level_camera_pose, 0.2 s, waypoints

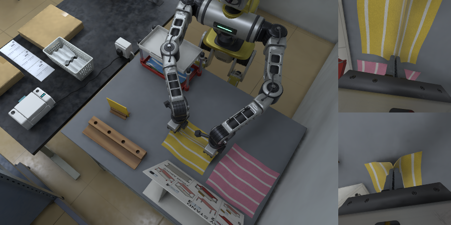R 36 1177 506, 0 100 0, 62 0 78, 2. L 194 1178 391, 0 100 0, 62 0 79, 3. Base. Camera 1236, -1 89 45, 100 1 0
R509794376500600500562500578002 L548795348500600500562500579003 B500500500

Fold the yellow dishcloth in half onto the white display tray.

R509790377500600499561501579000 L549791348500600500561500579006
